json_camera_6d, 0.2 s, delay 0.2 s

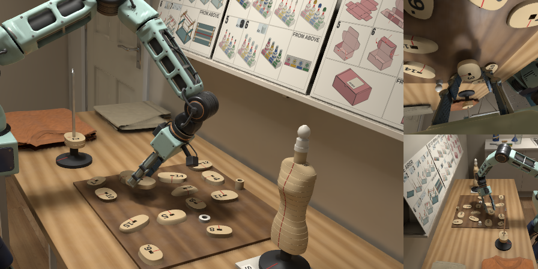R -161 111 1348, -57 64 51, -46 26 -85, 57. Base. Camera 634, 7 -94 -33
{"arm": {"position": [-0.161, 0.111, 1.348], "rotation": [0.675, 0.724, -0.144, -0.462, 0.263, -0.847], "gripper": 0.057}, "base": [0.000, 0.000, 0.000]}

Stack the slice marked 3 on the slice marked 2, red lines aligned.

{"arm": {"position": [-0.184, 0.019, 1.334], "rotation": [0.765, 0.608, 0.212, -0.004, 0.334, -0.943], "gripper": 0.053}, "base": [0.000, 0.000, 0.000]}
